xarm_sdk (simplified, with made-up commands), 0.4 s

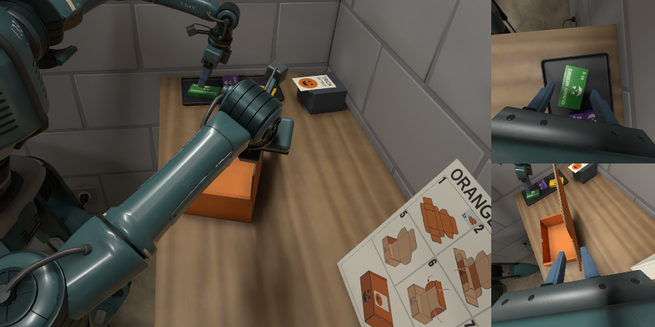R 513 43 245, 0 67 -74, 100 -4 -4, 28. L 302 576 63, -34 1 -94, 6 100 -1, 67. Base. Camera 552 -490 660, -8 75 -65, 99 14 4
right.set_servo_cartesian([513.1, 43.4, 244.9, -177.2, -41.9, 86.0])
right.set_gripper_position(220)
left.set_servo_cartesian([302.3, 576.4, 62.7, -179.7, -19.8, 176.7])
left.set_gripper_position(520)
base.move(0.0, 0.0, 0.0)

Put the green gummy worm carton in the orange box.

right.set_servo_cartesian([513.2, 43.4, 244.7, -177.2, -41.9, 86.0])
left.set_servo_cartesian([298.2, 577.4, 26.8, -179.6, -20.0, 176.2])
left.set_gripper_position(497)
